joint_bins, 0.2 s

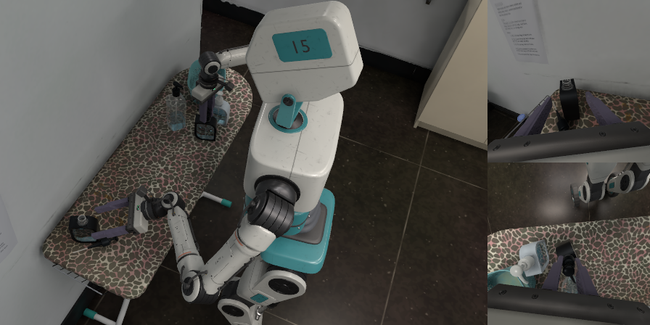R joints 32 68 -43 114 69 -90 59, 378 -356 815, 0 0 -100, 37 93 0, 29. L joints 25 24 -63 96 -33 -77 -93, 571 180 791, 87 29 -40, 32 -95 0, 85. Torso joints 362. Base. Camera 48 920 2207, 8 -62 -78, -96 -25 10

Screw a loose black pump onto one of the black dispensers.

128 127 128 127 127 128 128 119 128 128 128 128 128 128 128 169 128 128 128 128
